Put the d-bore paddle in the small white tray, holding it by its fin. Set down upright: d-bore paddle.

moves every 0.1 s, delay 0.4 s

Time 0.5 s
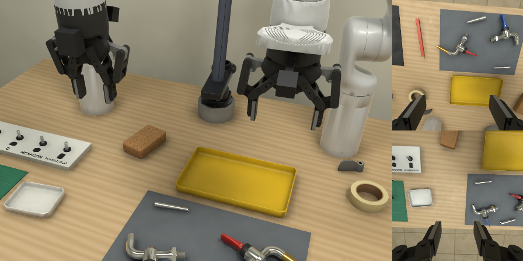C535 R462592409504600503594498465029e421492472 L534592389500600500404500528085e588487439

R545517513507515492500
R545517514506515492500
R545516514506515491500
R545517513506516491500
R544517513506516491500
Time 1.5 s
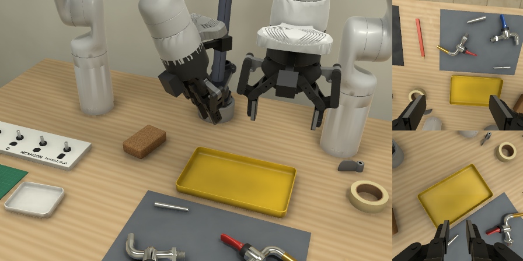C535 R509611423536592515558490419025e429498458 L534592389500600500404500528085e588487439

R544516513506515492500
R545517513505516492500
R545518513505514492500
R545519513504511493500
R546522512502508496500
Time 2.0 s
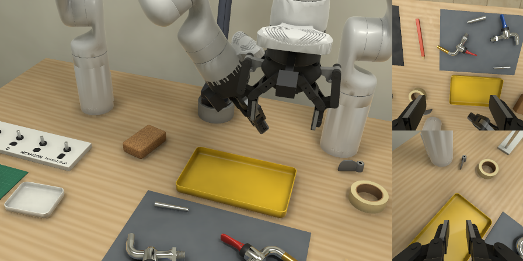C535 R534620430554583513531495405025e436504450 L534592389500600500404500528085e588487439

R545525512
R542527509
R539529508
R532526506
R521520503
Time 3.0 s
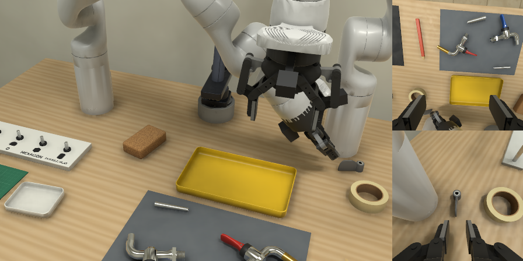C535 R576646440564577507510501401025e472527436 L534592389500600500404500528085e588487439

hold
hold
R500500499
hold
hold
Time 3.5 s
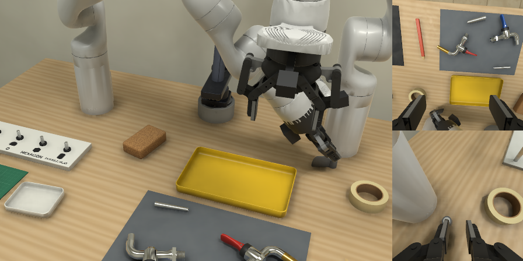C535 R577646440564577507510500401025e472527436 L534592389500600500404500528085e588487439

hold
R497500504500501500500
R494502508500503500500
R491506512499505499500
R489510513499506499500
R492515510500504500500
R497517504
R499516502
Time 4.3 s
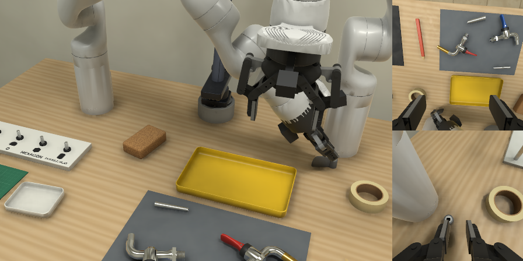C535 R575646442564577504507500400025e471526436 L534592389500600500404500528085e588487439

R500512501
R500506499
hold
hold
R500500500500500500475
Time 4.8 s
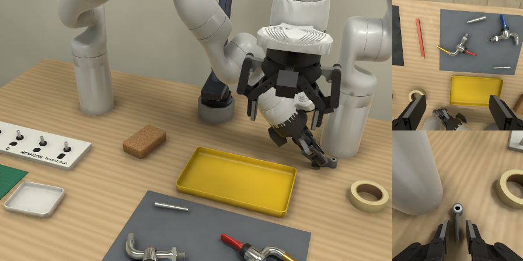C535 R572654446564576501502500400025e473531433 L534592389500600500404500528085e588487439

hold
hold
hold
hold
hold
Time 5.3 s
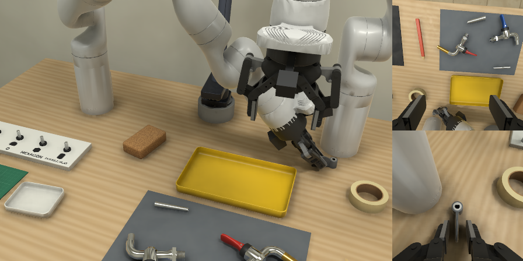C535 R572655446565576501502500400024e473533432 L534592389500600500404500528085e588487439

hold
hold
hold
R500500501
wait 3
R498492500
R496482500
R490469497
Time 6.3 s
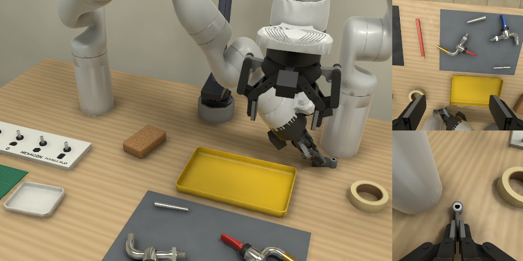C535 R572655446565576501502500400004e473533432 L534592389500600500404500528085e588487439

R482463496
R471464493500501500500
R462470493
R455479491501501500500
R452486490501502500500
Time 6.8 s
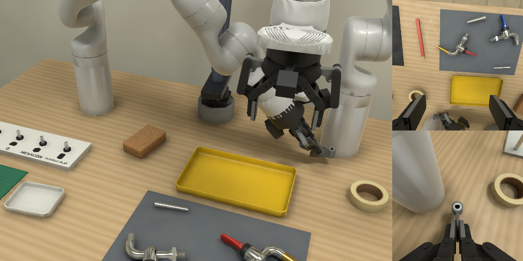C535 R567643445565576501502499400004e466522437 L534592389500600500404500528085e588487439

R450493490500502500500
R450496490500502500500
R450498489501503500500
R449499489
R449500490500502500500
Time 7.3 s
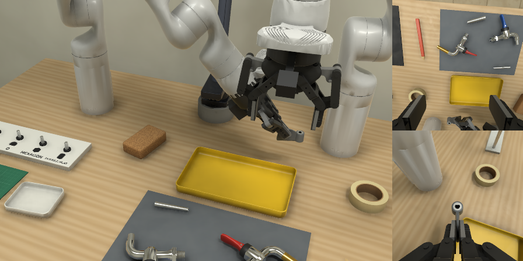C535 R543632440564577498498499400004e440511441 L534592389500600500404500528085e589487439

R449500490500503500500
R450500490501503499500
R450500489501503499500
R449500490500502500500e453502521
R449500489500502500500
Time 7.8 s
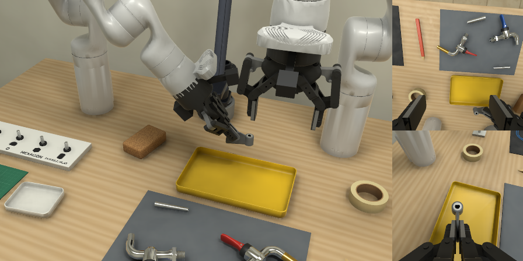C535 R517631436564577496494499400004e417511442 L534592389500600500404500528085e589487439

R446499489501503500500
R447499489501503500500
R450500490500502500500
R449500489500502500500
R449500489501503500500
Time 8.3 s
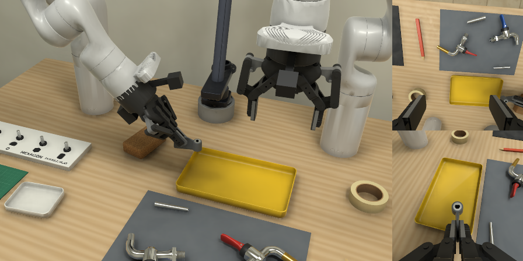C535 R486631430564576492488500401004e385512456 L534592389500600500404500528085e589487439

R449500489501503500500e478502529
R448500489500503500500e480503527
R448500489500503500500e481505525
R448501489e482507522
R449502489501502500500e483509517
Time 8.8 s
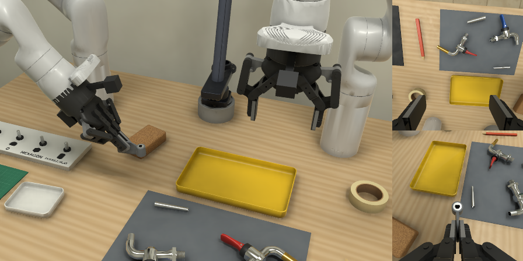C535 R461630425564576489483500401004e371514470 L534592389500600500404500528085e589487439

R450506489501503500500e483512513
R451511489e482515509
R456519490500501500500e480521503
R463525492500501501500e481523497
R478525495
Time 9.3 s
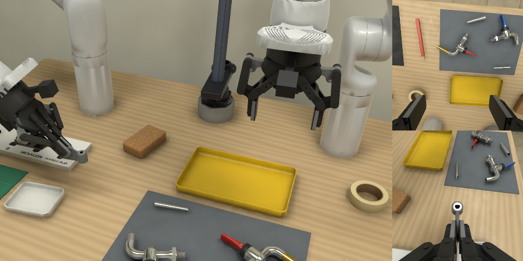C535 R430631419563576486478500402004e359518486 L534592389500600500404500528085e589487439

R490520497
R497512499
hold
hold
hold
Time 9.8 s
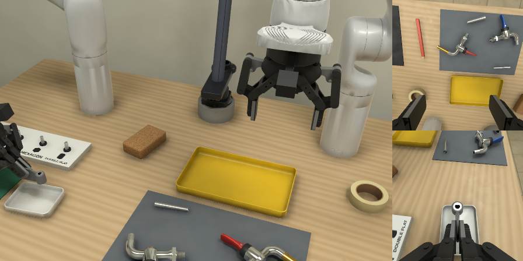C535 R414641416563576485477500403004e350527486 L534592389500600500404500528085e589487439

hold
R500507499
R499515499
R499520499500500499500
R499521499
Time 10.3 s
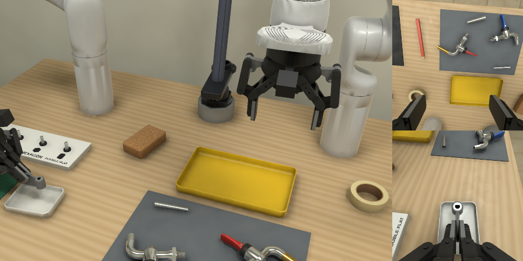C535 R413643416562577485477500403004e349529485 L534592389500600500404500528085e588487439

R501518500
R500512500
R500506500
hold
hold
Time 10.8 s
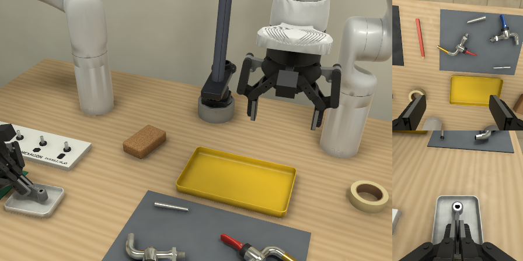C535 R413653415563576485477500403004e345537481 L534592389500600500404500528085e588487439

R500501500500500500516
hold
hold
hold
hold
hold
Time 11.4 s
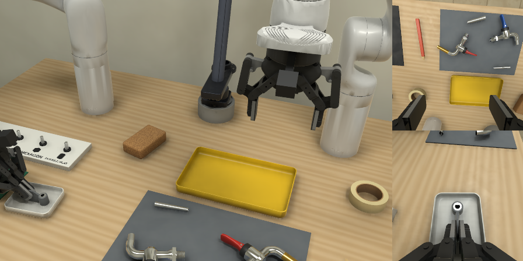C535 R413654415563576485477500403007e345538480 L534592389500600500404500528085e588487439

R499495500
R499487500
R499476500500500500540
R500466500500500500540
R500459499500500500540
R501457500500500500540
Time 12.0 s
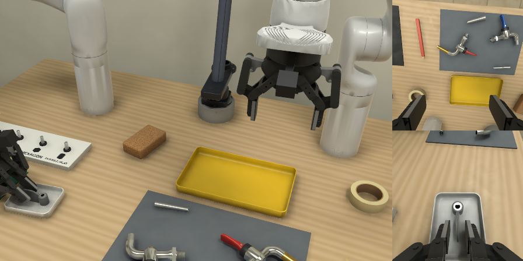C535 R413653415563576485477500403022e346536481 L534592389500600500404500528085e588487439

R500463500500500500540
R501473500
R500484500
hold
hold
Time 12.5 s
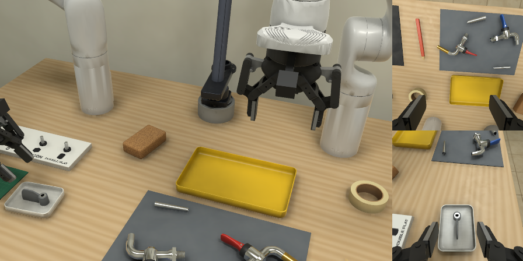C535 R413633415562577484476499403062e354522489 L534592389500600500404500528085e588487439

hold
R500500500
hold
hold
hold
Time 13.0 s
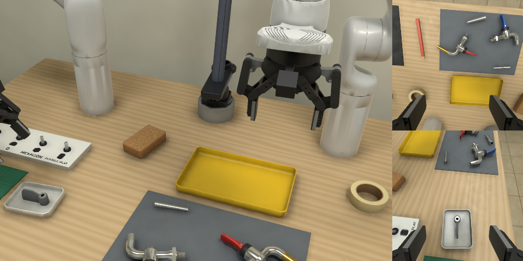C535 R413627415562577485476500403086e355520491 L534592389500600500404500528085e588487439

hold
hold
hold
hold
hold
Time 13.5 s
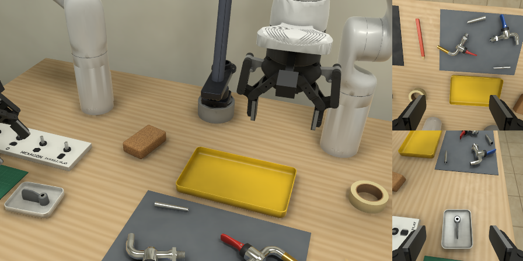C535 R413627415562577485477500403086e355520491 L534592389500600500404500528085e588487439

hold
hold
hold
hold
hold
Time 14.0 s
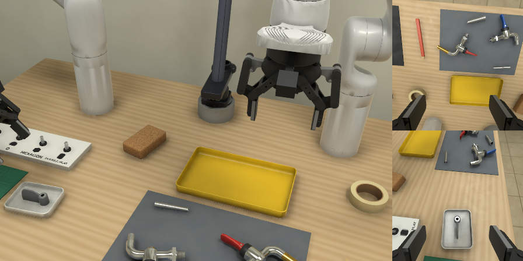C535 R413627415563577485477500403086e355520491 L534592389500600500404500528085e588487439

done
